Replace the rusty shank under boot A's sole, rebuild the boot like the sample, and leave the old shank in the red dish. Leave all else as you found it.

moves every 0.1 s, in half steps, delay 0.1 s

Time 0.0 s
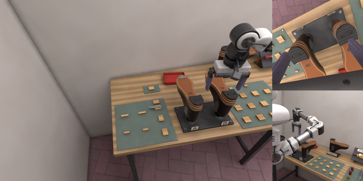C545 R580627370500600499400500506110e666594358

hold
R500496500
R500482500e500482500
R500466500e500464500
R500452500e500452500
R500444500e498450499
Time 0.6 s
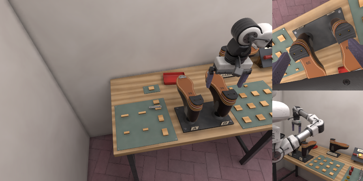C545 R580622370500600499400500506110e666590358

R500446500e498452499
R500454500e500456500
R500458500e500456500
R500458500e500456500
R500462500e502458501
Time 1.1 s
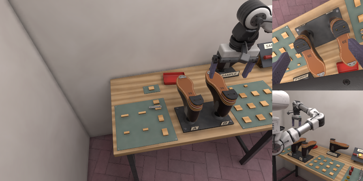C545 R580609370500600499400500506110e666578358

R500474500e503466502
hold
hold
hold
hold
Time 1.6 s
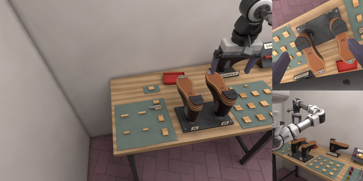C545 R580605370500600499400500506110e667571358

hold
hold
B501504500
B502509500
B504516500
B506521500
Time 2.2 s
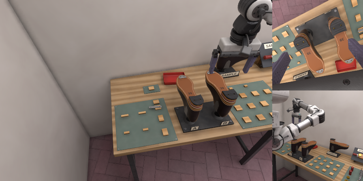C545 R578604371500600499400500506110e665571359

B507527500
B508531500
B509535500
B510538501
B511541501
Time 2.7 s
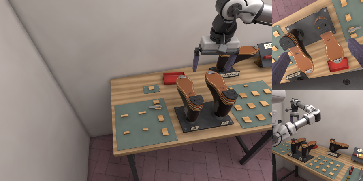C545 R562604376500600499400500506110e651571364

B512543500
B512544500
B511544500
B511543501
B511541500
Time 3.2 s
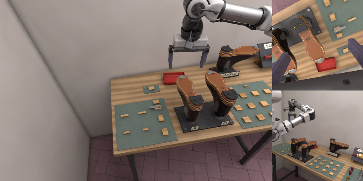C545 R540604383500600499400500506110e629571371

B511539500
B510536500
B509533501
B507528500
B506523500
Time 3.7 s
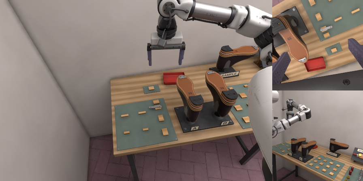C545 R521604390500600499400500506110e609571378

B504517500
B503512500
hold
hold
hold
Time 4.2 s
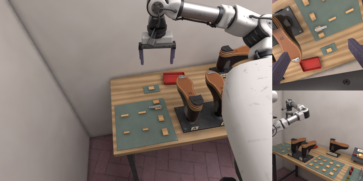C545 R514604392500600499400500506110e601571380

hold
hold
R508508498500498500464
R523518494500496500500
R542532487500494500500
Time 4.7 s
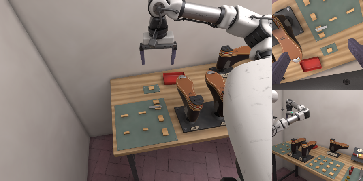C545 R516605391500600500400500505110e602572380

R558546480500492500500
R573558478500490500500
R581564478500490500500
R583566475500490500500
R581566474500490500500e584540469
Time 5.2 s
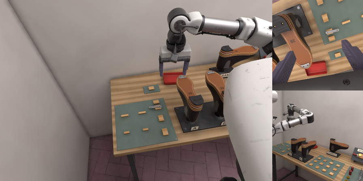C545 R533619386499600500400499497080e619580378

R581566474498490499500e588514452
R581566474499490497500e584510447
R577562476501492498500e575526451
R568554480500492500500e567538455
R550540485500494500500
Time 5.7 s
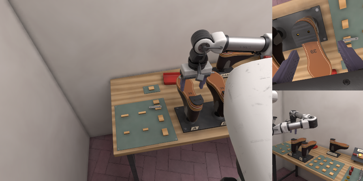C545 R554636380500600501401500489074e641587367

R533524490498494499500
R514510497
R503504499
hold
R500500500
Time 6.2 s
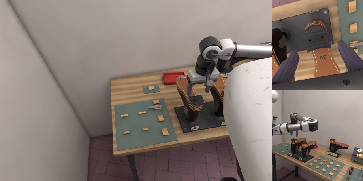C545 R560641378500600500401500485074e649592361

hold
R501510498
R501524498
R501546498
R501562498502502501500
R501562498
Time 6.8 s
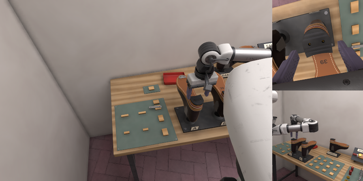C545 R560647378500600500401500486074e649594361

R501550498
R500532500
R500518500500500500460
R500508500500500500460
R500504500500500500460
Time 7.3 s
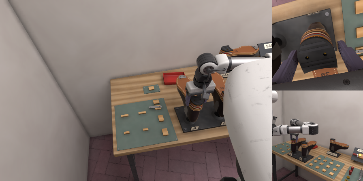C545 R560657378500600500401500486074e650600362

hold
R500500500500500500460
R498500499500500500490
R500500500500500500490
R500500500500500500490
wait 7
R498488499
R498474499
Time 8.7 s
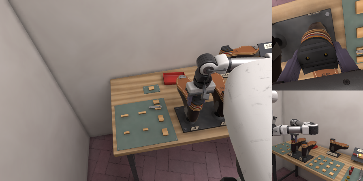C545 R560657378500600500401500487057e650600362

R500452500
R496446500
R482450495500504500500
R461464487500510500500
R431488477500516500500
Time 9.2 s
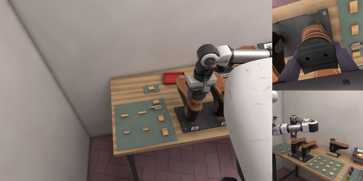C545 R558646377500600500401500488057e648594362

R410514470500522500500
R404540469499524502500
R411560471499524502500
R425578473499524502500
R436592478502524501500
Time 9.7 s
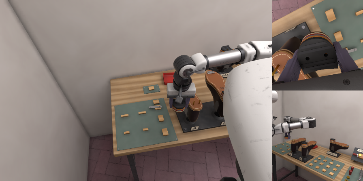C545 R536654370501600500400501508057e628591377

R449600483502524501500
R461606487499524502500
R473610490499524502500
R481610492501524503500e472568513
R489598495502520501500
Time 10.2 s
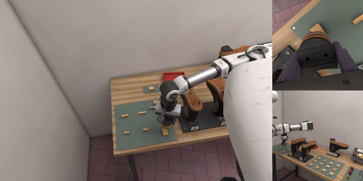C545 R525682366501600500404501530057e612603385

R496584500500514500500
R498558499
R500534500
R500512500
hold
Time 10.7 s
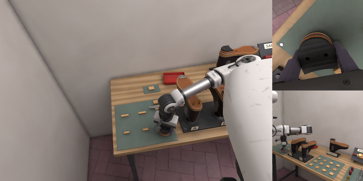C545 R524698365500600500407500538057e609614386

hold
R500504500500500500511
hold
hold
hold
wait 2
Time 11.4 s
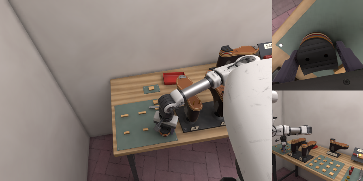C545 R524698365500600500407500538068e608614386

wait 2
R500490500
R500478500
R500458500
R502438501500502500468
R506420509500508500500e519462496
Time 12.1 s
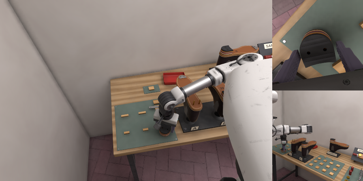C545 R524692365500600500407500538068e609612386

R510412518500514500500
R517414533500524500500
R523420546500532500500
R529428559500536500500
R533436567500536500500
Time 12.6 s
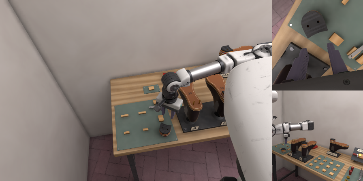C545 R528670373500600500416500555036e616601384

R536446573500538500500
R538452577500538500500
R540460581498536499500
R541464584500536500500
R541468584500536500500
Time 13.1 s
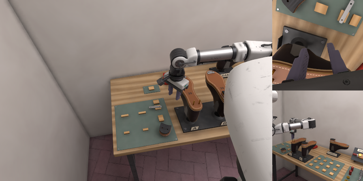C545 R537657393500600500439500579036e626593378

R541472584501536498500
R540476585501536498500
R542480587500536500500
R543486585500536500500
R538492577500534500500
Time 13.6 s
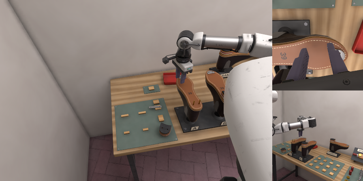C545 R548650415500600499468501595036e630590376

R528500556501528498500
R518504535503520499500
R508504517
hold
R500502500500500500500
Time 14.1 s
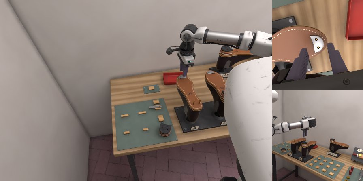C545 R553650426500600500486500599036e629590376

hold
hold
hold
R497508501
R497518501
R497528501
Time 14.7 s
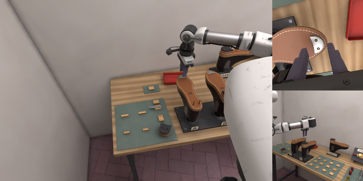C545 R553652426500600500486500599036e629591376

R497530501
R497524501
R497516501500500500464
hold
R500504500
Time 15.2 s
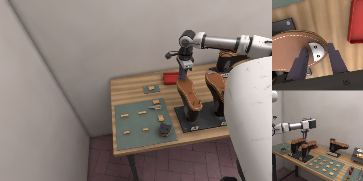C545 R552658427500600500486500599036e629594377

hold
hold
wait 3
R500492500
R500482500
R500466500
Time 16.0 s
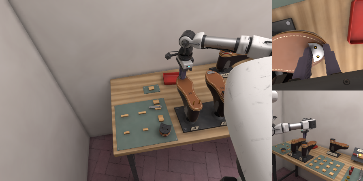C545 R552658427500600500485500599023e629594377

R499450497
R491454485500496500500
R477470473500488500500e496492500
R459488452500480500500
R444504433500474500500
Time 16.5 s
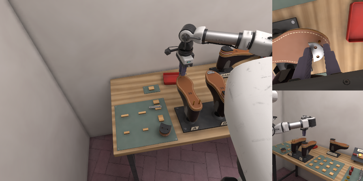C545 R550649424500600500482500598023e628590376

R436524423498472499500
R437538424498472499500
R440550428499472502500
R445556431499470502500
R447566435500470500500
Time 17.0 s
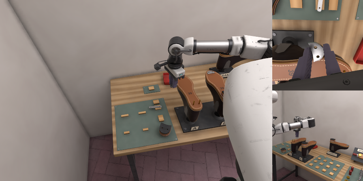C545 R535655405500600500459500591023e622592380

R450572441500472500500
R455580447500472500500
R463586454499472502500
R469594463499472502500
R475596472500472500500
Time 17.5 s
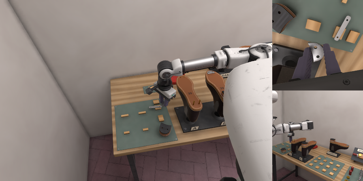C545 R523675390501600500437500577023e613602385

R486590481500478500500
R492578490502484501500
R498556496
R498534499
R500514500
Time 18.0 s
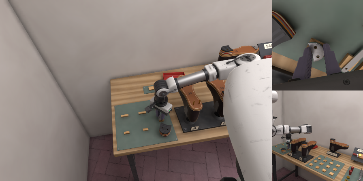C545 R520696386500600500424500565023e607613387

hold
hold
R500500500500500500510
R500500500500500500508
hold
hold
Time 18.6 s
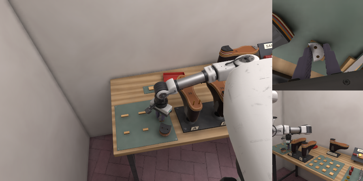C545 R519698386500600500424500565030e607614387

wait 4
R500492500
R502478501500498500539
R502454501500492500500
R504432500500486500500e511468498
R509416501500476500500
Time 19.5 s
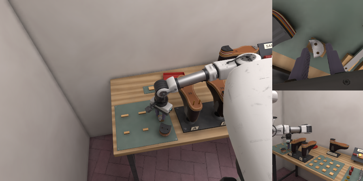C545 R520693386500600500423500564031e608611386

R512410500498468499500
R519410503498464499500
R527412503500464500500
R536416504500464500500
R544420505501464498500
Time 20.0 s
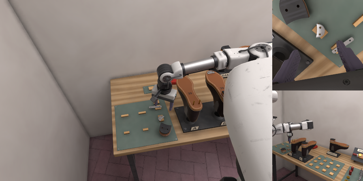C545 R524671386500600500409500540070e614599384

R557430508499466497500
R567440507498466499500e565482466
R577454510500464500500e574494460
R584466509500464500500
R586482510498464499500
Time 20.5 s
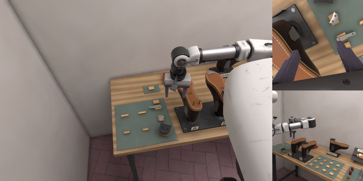C545 R539653388500600500400500509070e629592376

R582496510499466497500
R562504507501472498500
R540504504500482500500
R518504502500490500500
R506502502
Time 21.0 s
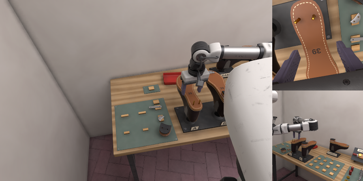C545 R557651390500600500401500483070e645593365

hold
hold
R500508500500502500500
R500518500
R501526498498502499500
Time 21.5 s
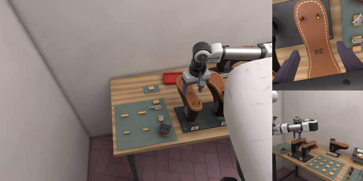C545 R558653390500600500402500482070e645594365

R501530498
R498524499500502500500
R498516499500502500460
R500508500500500500460
R500504500500500500460
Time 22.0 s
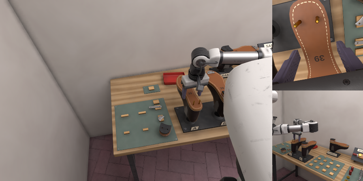C545 R558659390500600500401500483070e645596366

hold
R500500500500500500460
R500500500500500500490
R500500500500500500490
R500500500500500500490
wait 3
R500490500
R500474500
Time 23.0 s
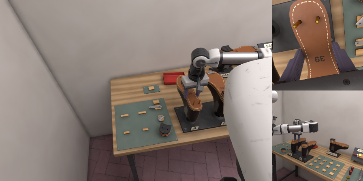C545 R558659390500600500401500483053e645597366

R500452500
R498436499
R488438497
R469454492
R442488484
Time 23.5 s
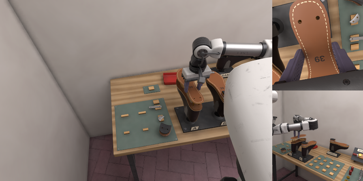C545 R556646390500600500401500483053e644591365

R419520478
R406546475
R405558474502498501500
R406566472
R408570474
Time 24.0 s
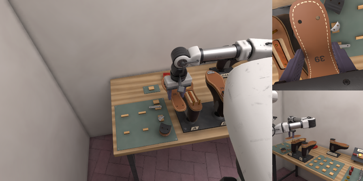C545 R535654384501600500402501482053e627591377

R409574475
R413576477
R415578476
R418582476
R421584478e416558515
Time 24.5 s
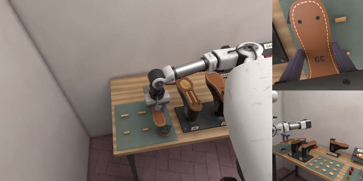C545 R512674377501600500402501482053e603600387

R427586481
R439582484499498502500
R455574488
R478554493
R494532498
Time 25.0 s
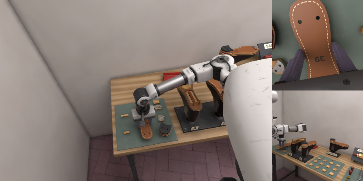C545 R496695372501600499402500481053e583614389

R500512500
R500504500
hold
hold
R500502500500500500510
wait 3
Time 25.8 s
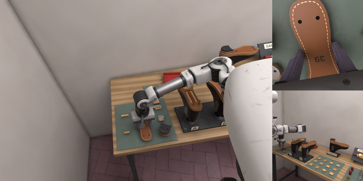C545 R496698373500600500402500481053e582616389

hold
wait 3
R500488500
R503472499500500500460
R512446503502500501460
R523422508502502501460
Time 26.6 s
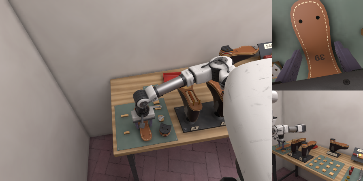C545 R496696372500600500402500481063e583615389

R545410515
R562410519498500499460
R579416522498500499470
R586424525
R592432526501502498500e602466475
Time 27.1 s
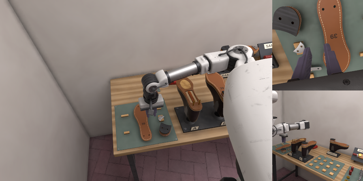C545 R508674376500600500402500482023e598602388

R597438527
R600444529
R603450529498502499500
R605458530
R606466531
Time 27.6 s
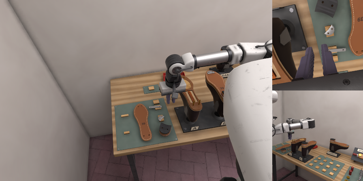C545 R534658384500600500401500483016e625594379

R600484529
R587500523
R558516516501502498500
R530524510
R508518503
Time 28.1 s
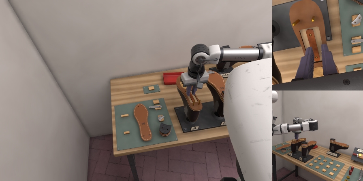C545 R557655390500600500401500484016e645594365

R502506501
R500500500
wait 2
R500504500500502500500
R500508500
R500514500500502500500
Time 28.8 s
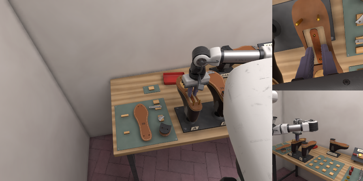C545 R558657391500600500401500485016e646595365

R500516500
R500512500
hold
hold
hold
